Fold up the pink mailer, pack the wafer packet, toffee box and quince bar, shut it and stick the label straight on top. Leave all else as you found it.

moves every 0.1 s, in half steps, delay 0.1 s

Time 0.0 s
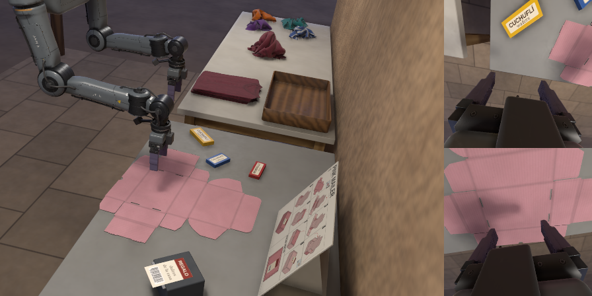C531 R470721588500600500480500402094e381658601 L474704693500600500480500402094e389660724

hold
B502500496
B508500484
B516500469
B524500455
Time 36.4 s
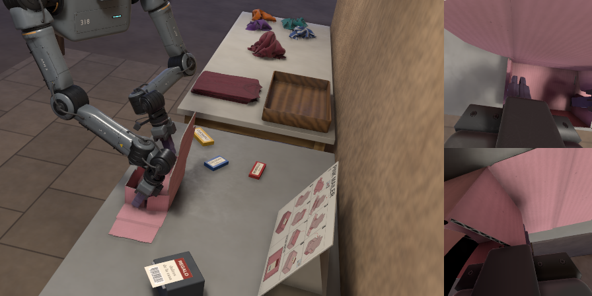C531 R455748560461591511474500404006e395669584 L480724615536593494477503403026e482666694

L499564512497500504500e373554555
L496580502497500504500
L500578504499500503492
L500566504498500501500
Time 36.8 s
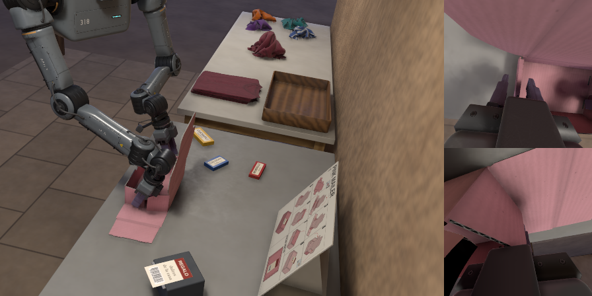C531 R455748560461591511474500404006e396669583 L481737617534594493477501403040e454675702

R489516501501498502530 L500554500497500499482
L497538499
L497520499
L498512505
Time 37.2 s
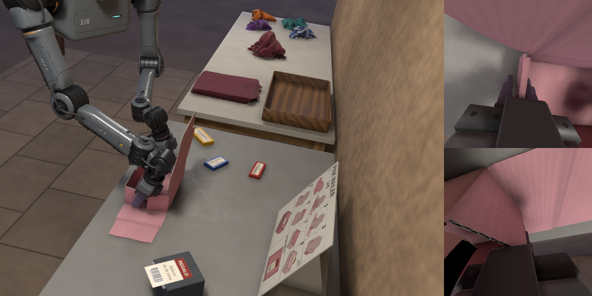C531 R455749560461591511474500403010e396669584 L481748616534594492478500403023e445676702

L498506505501502502477
L498504505
hold
hold
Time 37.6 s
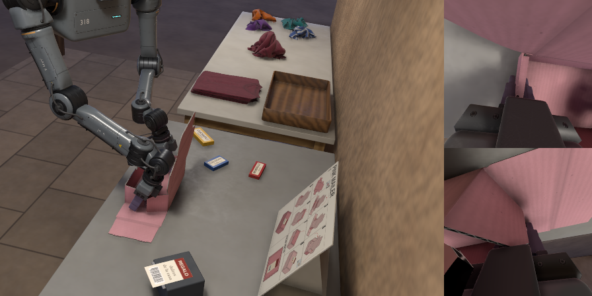C531 R454749559462592510475500403036e395669584 L481748617533594493478501402014e445676701

hold
hold
R493502504
R496490505501502502500
R503470501497500486500
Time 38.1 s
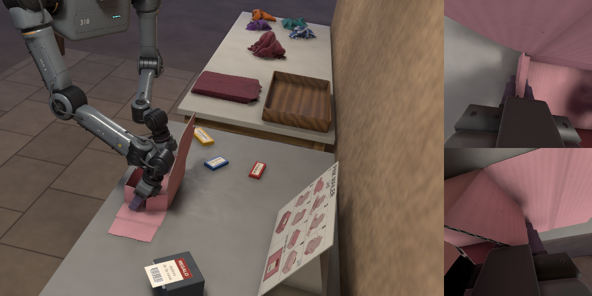C531 R454748560462592511474500403036e394670584 L481748617533594493478500403013e445677702

R510450497492498468500 L496504502500502500500
R512432496488498459500
R515418490488498456500
R515416460489498458500
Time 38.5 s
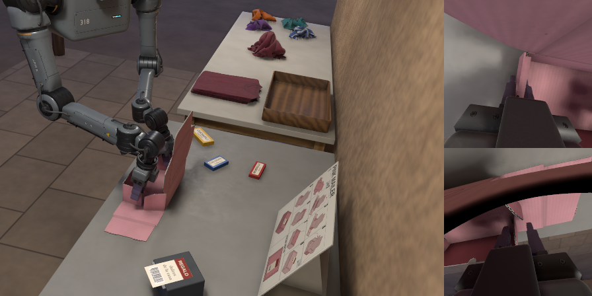C531 R457731557493600502476501403036e379675591 L481748617533594492477500403013e445676702

R513428430489500458463
R511460400488500456500
R506494382489498458500
R504508374490498460500 L499502498496500500500
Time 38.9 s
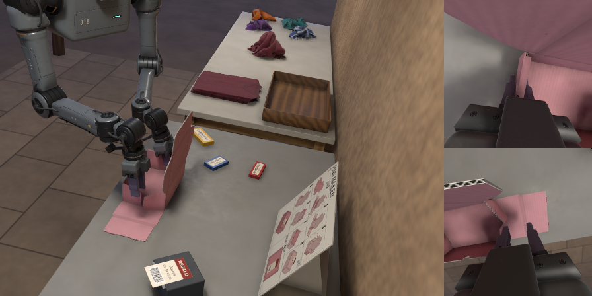C531 R459724535524597496477501403015e377676597 L480748617533594492477500403013e445676702

R503516376493500465500 L500502500494500501500
R494544399504500478500 L500502500492500502500
R490568426512500489500 L500502500492500502500
R490578460517500493500
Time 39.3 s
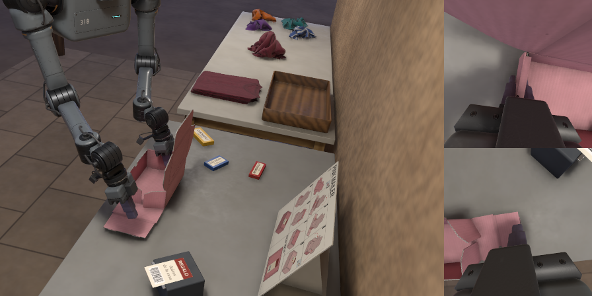C531 R458735515538593501477510403000e389672592 L481748617532594487477494403013e440676705

R490576485518500495500
R493564499518500495500
R495546503518502495500
R496524502
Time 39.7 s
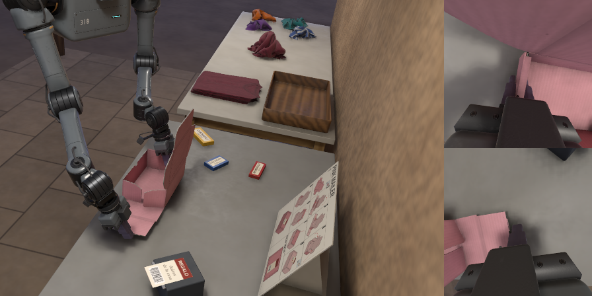C531 R456747515541590513477524406000e393670582 L481748617532594487477494403013e440676705

R498506501504500498500
hold
R500500500
hold
Re492502493
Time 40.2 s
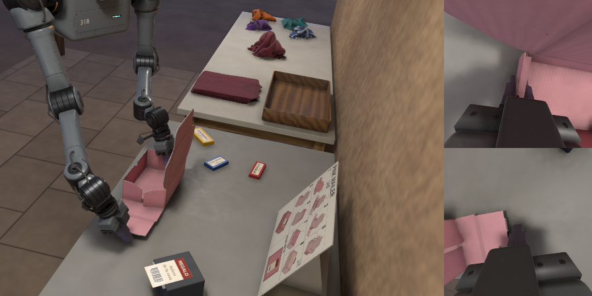C531 R456747515542590514478525406000e394669581 L481748617532594487477494403013e440676705

Re484504486
Re479504482
R496502502e478502480
R490506515500498500500e478506496
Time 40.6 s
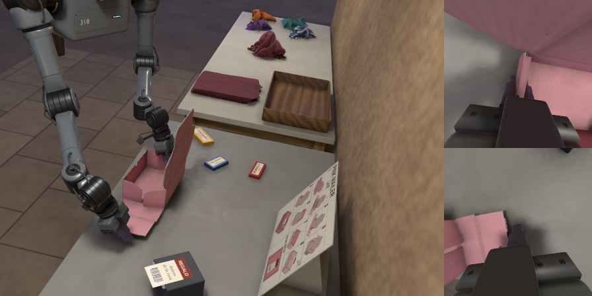C531 R456747515542590513478524406000e389670578 L481748617532594487477494403013e440676705

R482508525e481510515
R488506529
R500500522
R504488516 L498504496506500499500
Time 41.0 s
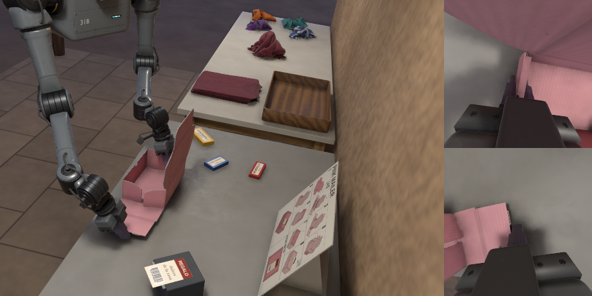C531 R454749519541590513478524405000e386672582 L481748617532594487477494403013e440676706

R504476516500498500500 L498504496512500496500
R506470524
R508468532
R508474541
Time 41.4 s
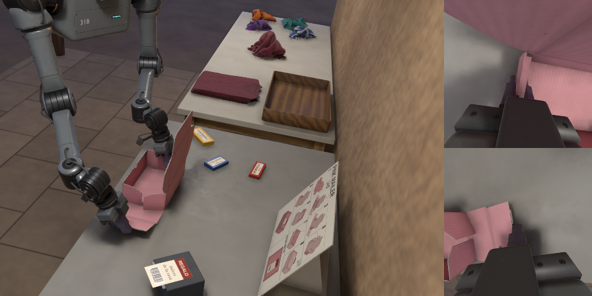C531 R455742522542590513478523405000e388672588 L481748617533594493477500403013e444676703

R509480543
R509486547500498500500
R510490549498498501500
R510496549496500502500e476508528
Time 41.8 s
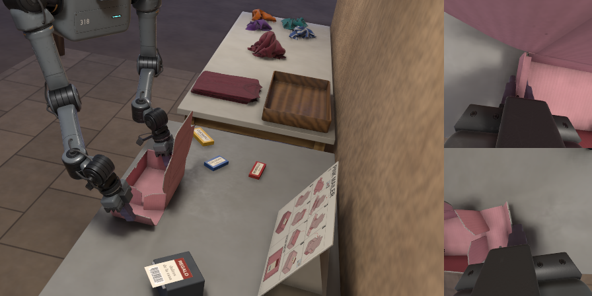C531 R457737532541590512479522405000e388673597 L481748617533594492477500403013e444676702

R511504546496500502500e468510521
R505524531
R501544515498498501500
R497552504496498502500
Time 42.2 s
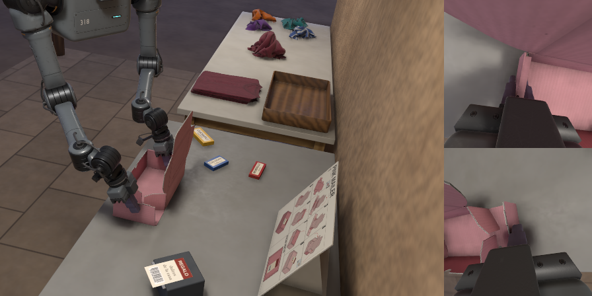C531 R458740538541591510478520404000e381675598 L481748617533594492477500403013e444677703

R497540499496500500500
R498510505496500500500
R500480513496500502500
R503462523497500504500
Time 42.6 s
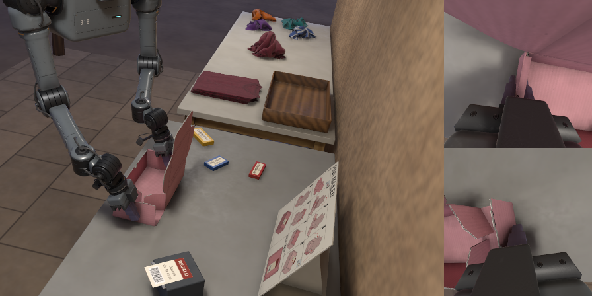C531 R458743538540592506478516404000e377676598 L481748617533594492477500403013e444677703

R507456530497498506500
R511456542493498508500 L499502498500500500500
R512458553492498511500
R514464561492500511500 L498504496
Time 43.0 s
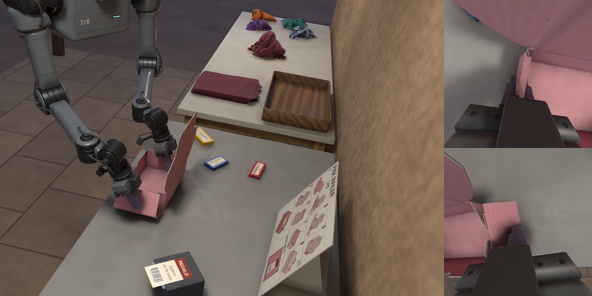C531 R460735545535594502478510403000e373676602 L481748617533594492477500403013e444677703

R515472562490500512500 L498506496
R513486563491498514500
R515494562496500514500
R514496561498500510500
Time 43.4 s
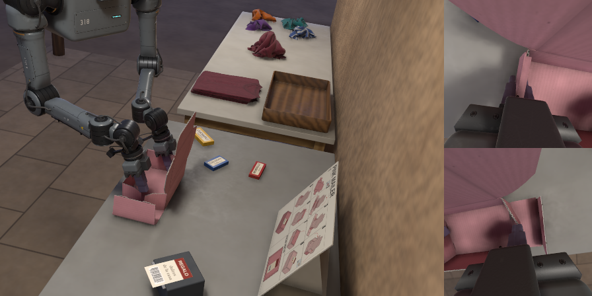C531 R463730559526596495478501402000e367677597 L481748617533594492477500403013e444677702

R513498559499500507500
R511508555501500506500
R509520547502500508500
R508532532501500506500
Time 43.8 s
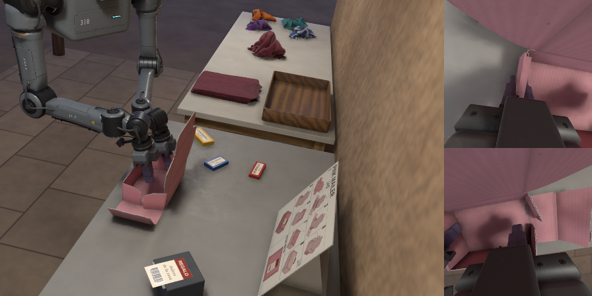C531 R466732573519598495478499402000e367677594 L481748617533594492477500403013e444677702

R504536516498500505500
R500524504
hold
hold
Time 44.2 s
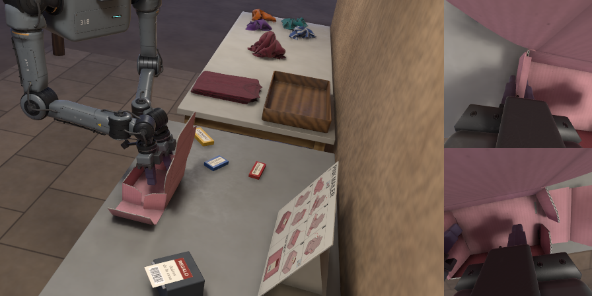C531 R466737575517598494478498403000e368677592 L481748617533594492477500403013e444677702

hold
R498522496495500494500
R498542492489500488500
R493544483486500482500
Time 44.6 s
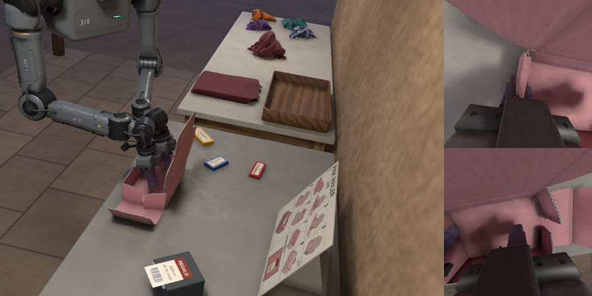C531 R467741574521597490478495403000e366676588 L481748617533594492477500403013e444677702

R494534476487498480500
R490522469486498482500 L499506498
R489510465487498484500 L500506500
R490502464492498484500 L499506503
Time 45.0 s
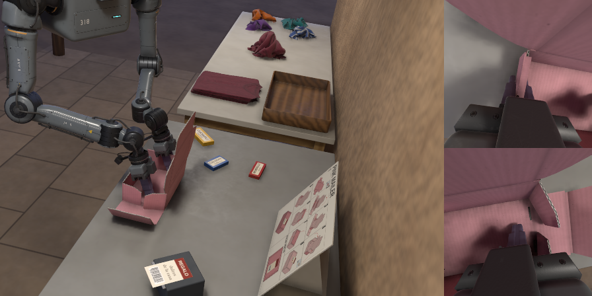C531 R465746568534592481478488403000e358675578 L481748617533594492477500403013e444677703

R491500471495498487500 L500506504
R495500478498498492500
R496500484
R497506490
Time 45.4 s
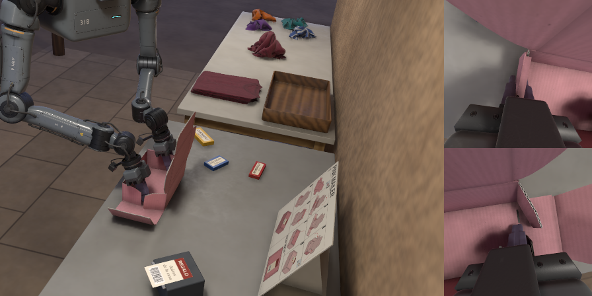C531 R464746562540589480478488403000e354674576 L481748617533594492477500403013e444676703

R497514499
R499518503
R501518502
R501514502
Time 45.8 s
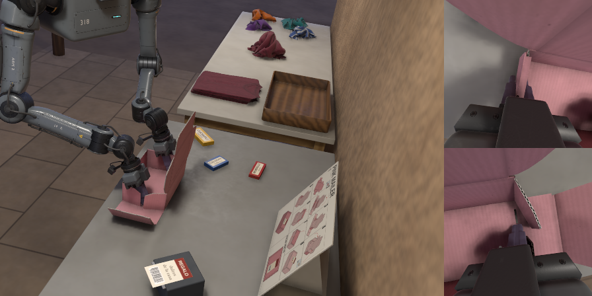C531 R464749562540589480478488403000e355674576 L481748618533594492477500403013e444676703

R501514502
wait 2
Re503498492
Re506492468
Re510484445
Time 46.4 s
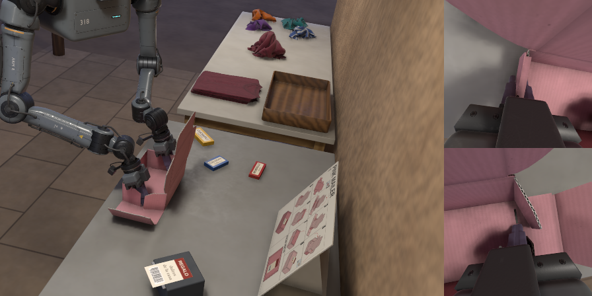C531 R464749562540589480478488403000e355673573 L481748618533594492477500403013e444676703

Re517478437
Re521474437
Re524472438
Re527472443
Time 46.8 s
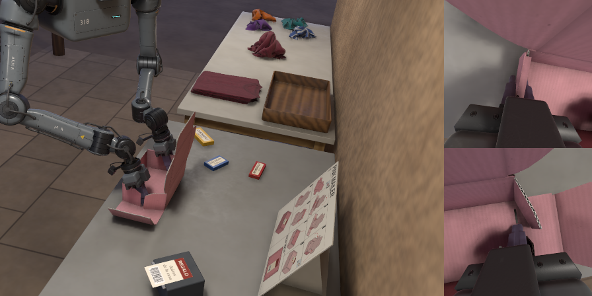C531 R464749562540589480478488403000e359667559 L481748618533594492477500403013e444676703

Re530470446
Re534468448
Re537466454
Re540466456
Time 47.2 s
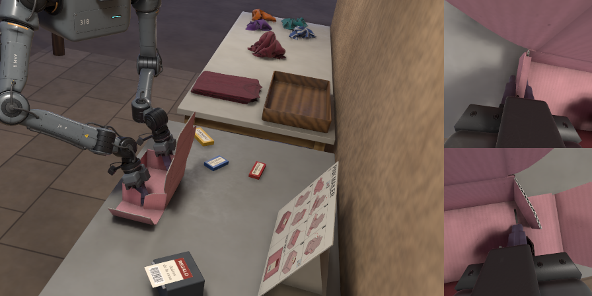C531 R464749562540589480478488403000e365660548 L481748618533594492477500403013e444676703

Re542466460
Re545464465
Re547464469
Re550464471
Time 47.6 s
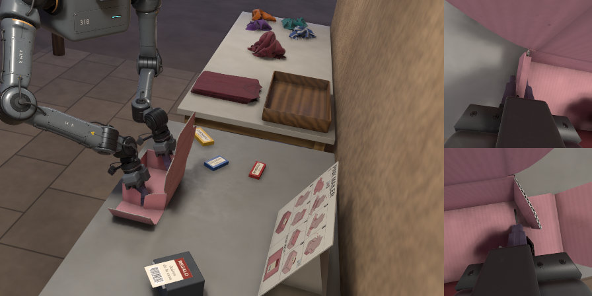C531 R464749562540589480478488403000e374652539 L481748618533594492477500403013e444676703

Re553462477
Re556462482
R502498508504500503500e540468486
R503472519510500506500e516478487
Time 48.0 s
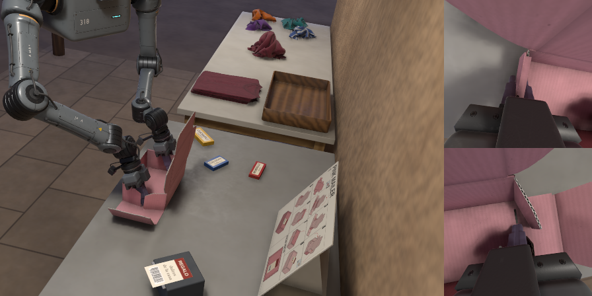C531 R464749562539590481478489403000e384644534 L481748618533594492477500403013e444676703

R500442522516502510500e500478482
R497422511520502512500e492472477
R489418492525500514500e484462470
R481420476530498514500e475454466 L500504504
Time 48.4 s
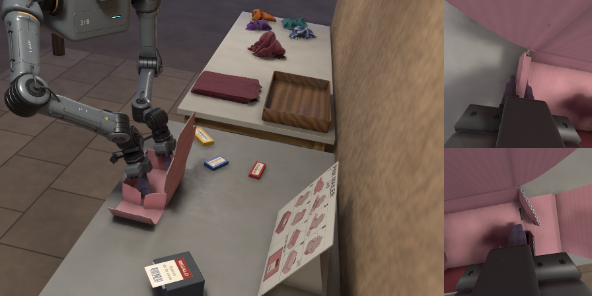C531 R463734565532595494478502402000e382638529 L481748618533594492477500403013e444677703

R472434442536498513500e457450461
R465456408546498510500e444450462
R461478387551496507500 L500502500
R462496384554494503500
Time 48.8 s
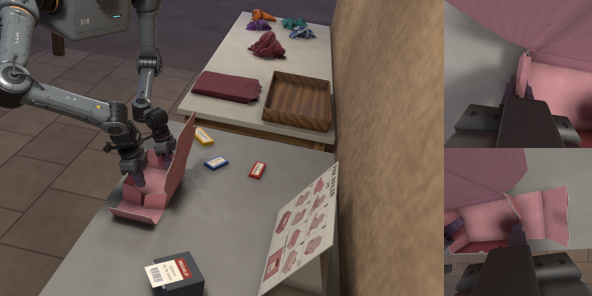C531 R457724550525595521479526406000e372628522 L481748618533594492477500403013e444677703

R468512404548494502500e529486496
R480524432538496500500e557492506
R488532452529496499500e574500516
R488538461526498498500e587512529
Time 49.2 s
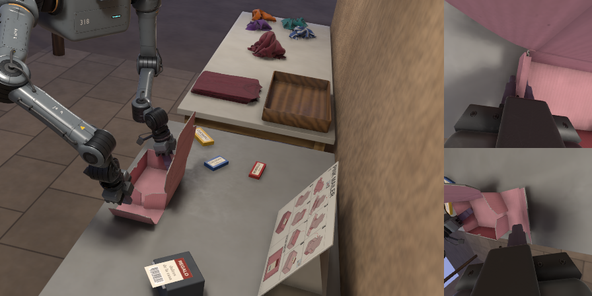C531 R451728530522581554482557420000e382626523 L481748618533594492477500403013e444676703

R495548473523500497500e595532547 L500502500498500501500
R503562492520502496500e589558571 L500502500496500500500
R505564513516500496500e559568573 L500502500494500501500
R507556535e526554554 L498502501494500501500
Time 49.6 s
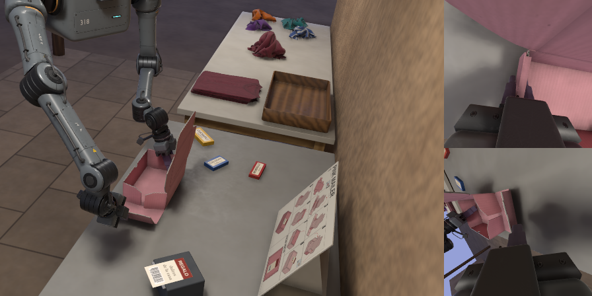C531 R451740528524571566485570430000e400637537 L481748618533594490477497403013e442676704

R506546542502500499500e507534530 L498502501494500501500
R509530538e499514512 L500502500492500502500
R504514525 L500502500494500501500
R501506511
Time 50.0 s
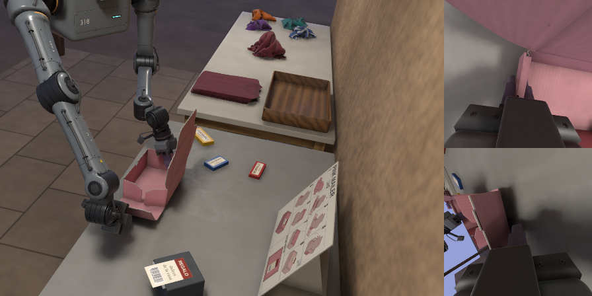C531 R453747536524570567485571431000e401641541 L481748618532594486477493403013e439676707

hold
hold
R500500500
R501502506
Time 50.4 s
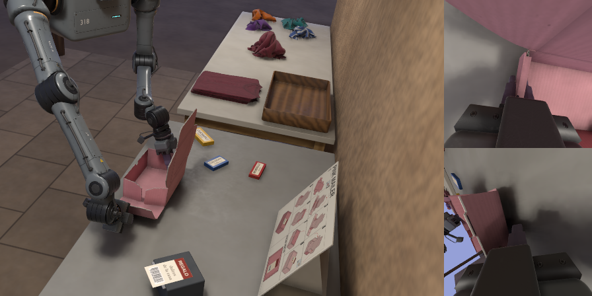C531 R453747536524570567485571431000e401641541 L481748618532594486477493403013e439676707

R504506520
R506506529
R506504524
R505498518
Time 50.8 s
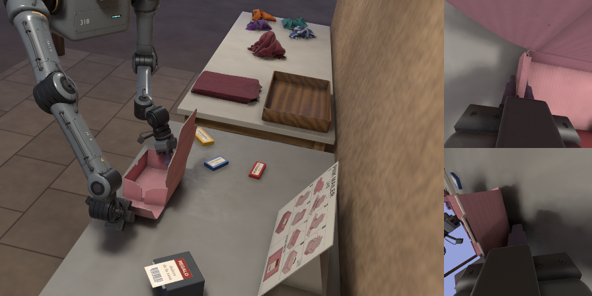C531 R454748541524570567485571431000e400641539 L481748618532594486477493403013e439676707

R503496514 L499502498504500498500
R503492514498500501500 L498504496508500498500
R503482519492500502500 L498504496508502498500
R503472523484500504500 L498504496506502499500
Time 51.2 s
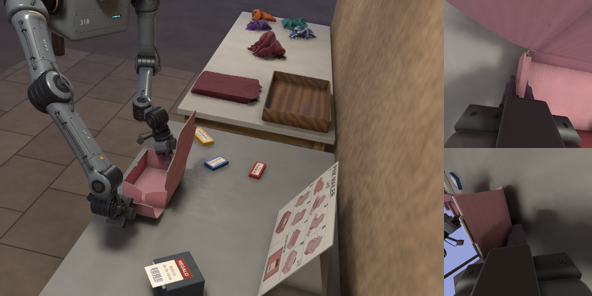C531 R454745543523575562483566427000e395637534 L481748619533594491477499403013e443676704

R507466526477500503500
R510464533476500501500
R514464544472502499500
R517468554471502497500 L497502490508498498500
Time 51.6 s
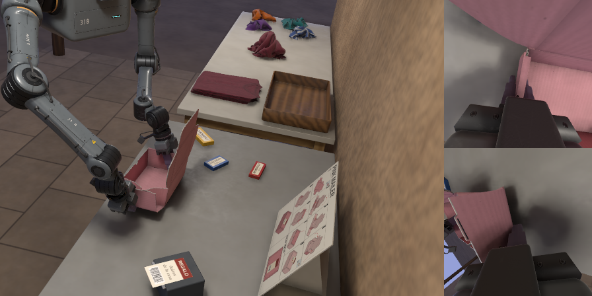C531 R454738545523588541479546414000e381630525 L482748620532594489476496403015e441676707

R519470562471500497500
R520476564480498497500 L492502480
R520486560495496496500
R517494554508496494500
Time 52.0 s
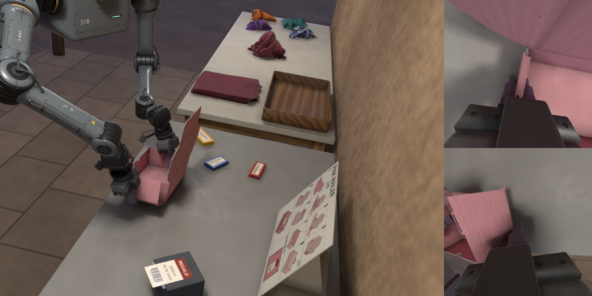C531 R455735547522595523477528407000e378627523 L482748622532594489477496403016e440676709

hold
hold
hold
hold
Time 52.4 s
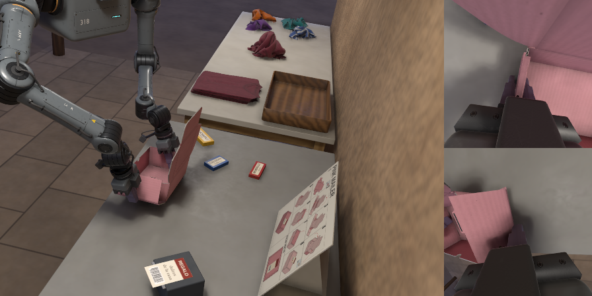C531 R455735548523595523477528407000e378627522 L482748622532594489477496403016e440676708

hold
hold
hold
hold
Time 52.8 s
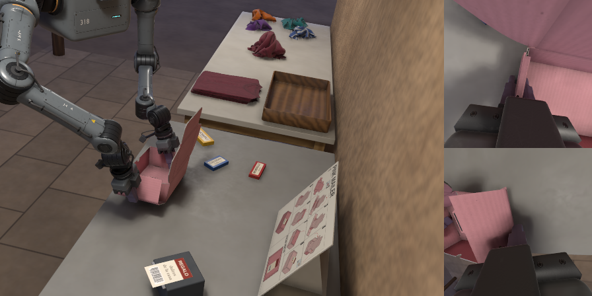C531 R455735548523595523477528407000e377627522 L482748622532594489477496403015e440676708

hold
R511502535
R508508519
R502512504
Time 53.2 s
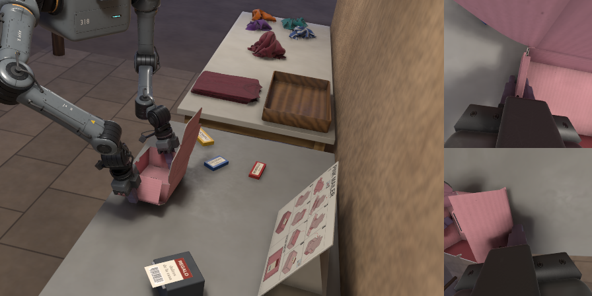C531 R455736546523594525477530407000e377628523 L482748621532594489477496403015e441676708

R500510491
R499508480
R495502469505498497500
R493488456495500496500
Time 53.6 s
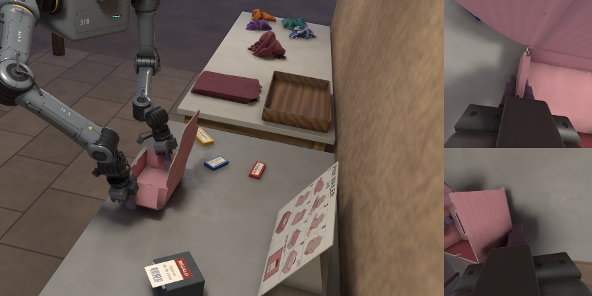C531 R454738541524593528479533408000e377628523 L480748618533594490477497403013e442676705

R494472449488502495500
R501452454481504494500e472464481
R511434469474504493500e474458480
R528432501471502493500e488468486
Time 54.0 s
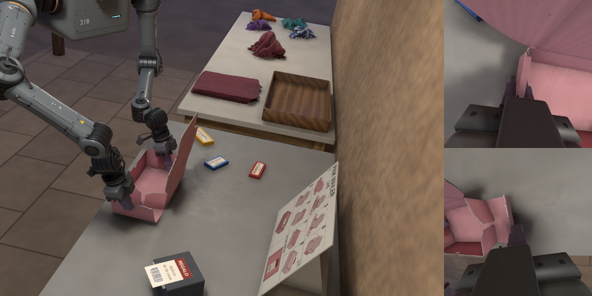C531 R455725532530595511478518404000e371621519 L481748618533594492477500403012e444676703

R540446533472502494500e513484495
R552474561472502494500e545506508
R557502570476500497500e567522519
R548528561486500498500e563532526
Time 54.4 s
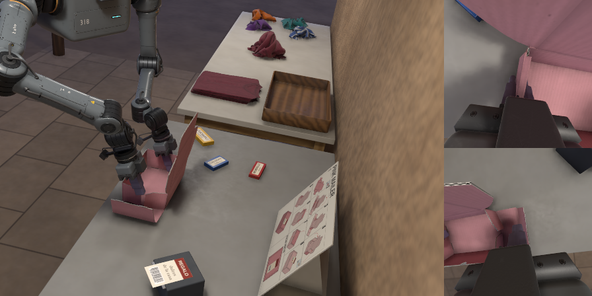C531 R466722545533594494478501402000e379622520 L481748618533594492477500403012e445677703

R535538540e547530525
R516528521
hold
R500502500
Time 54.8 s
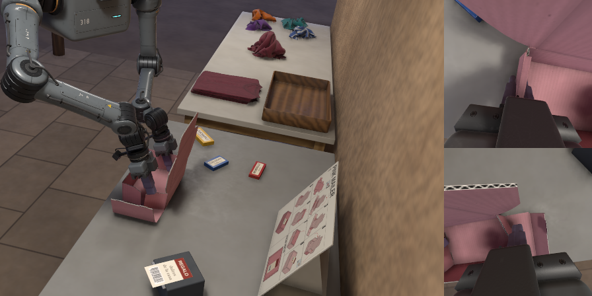C531 R469726548533594492478500402000e386626524 L481748618533594492477500403012e444676703

hold
R501504502
R499528503
R498554505
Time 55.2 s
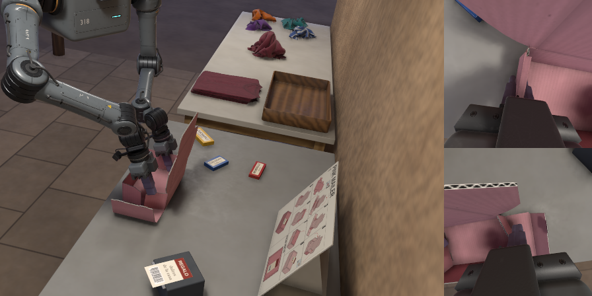C531 R469731549533594493478500402000e386627525 L481748618534594492477500403012e444676703

R497564508500502500500
R500554513
R500534530
R499514541e513512511
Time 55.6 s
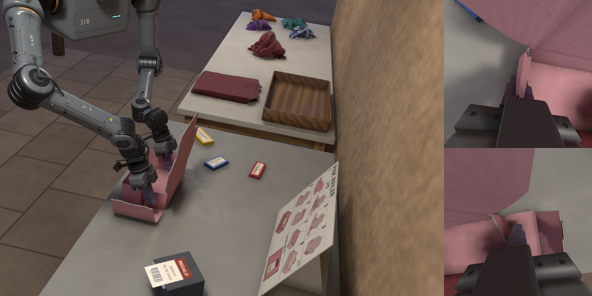C531 R469741554533594492477500403000e388634529 L481748618534594492477500403012e444676703

R500504547e515508510
R503500548e515510510
R507502548e516512514
R515500542e523510517
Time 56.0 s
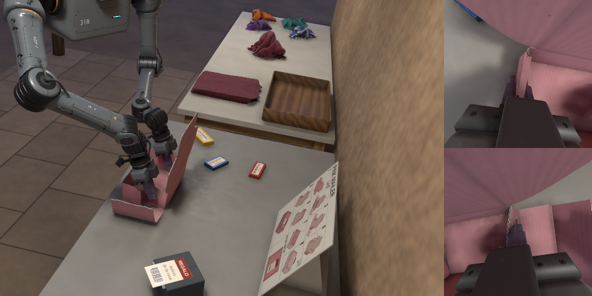C531 R470741564533594492477500403000e392636532 L481748618534594492477500403012e445677703

R525498534
R529500525
R530500518
R527500513
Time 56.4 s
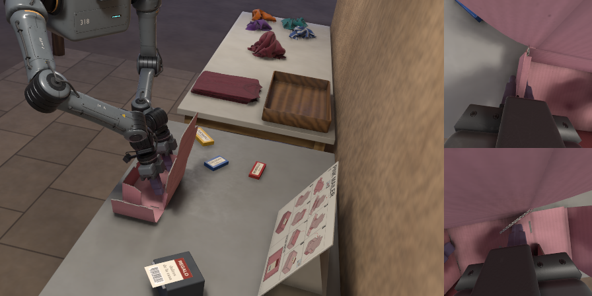C531 R477741569533594492477500403000e397638536 L481748618534594492477500403012e444676703

R519500506
R506498503
R492486497
R480470492
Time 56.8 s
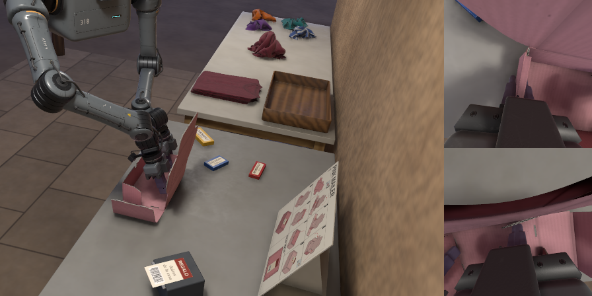C531 R477739569533594492477500403000e399638537 L481748618534594492477500403012e444676703

R470452482
R461442473e464464458
R449446459502500508500e462458457
R436458448504500516500e457460461
